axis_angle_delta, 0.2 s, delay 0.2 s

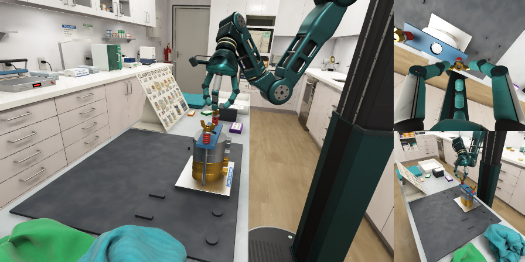R 413 159 1113, 6 4 -100, -14 -99 -5, 44, tips 0 -30 153, 26 15 152, -26 15 152. Base. Camera 397 826 1287, 10 -92 -38, -99 -13 5

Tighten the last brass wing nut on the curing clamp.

position: 0.0 0.0 -1.8; rotation: -0.40 0.67 -0.63 0.1; gripper: 2.9; thumb: 0.0 0.9 0.0; index: -0.7 -0.3 0.0; middle: 0.7 -0.5 0.0
base: 0.0 0.0 0.0
